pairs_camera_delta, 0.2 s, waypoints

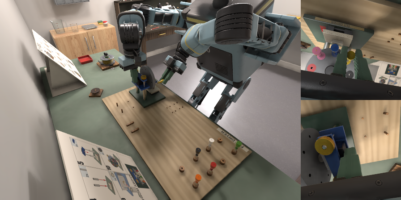R -73 -95 722, 3 77 64, -83 38 -42, 0. L 67 -99 789, -57 81 16, 55 52 -65, 14. Base. Camera 522, -3 -77 -64

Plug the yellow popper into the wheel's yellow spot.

R: position x=+0 y=+0 z=+0 rotation rx=+0.0 ry=+0.0 rz=-0.1 | L: position x=-5 y=+2 z=-2 rotation rx=+0.0 ry=-0.4 rz=-0.3 grip=-14 | base forward=+0 left=+0 turn_left=+0.0
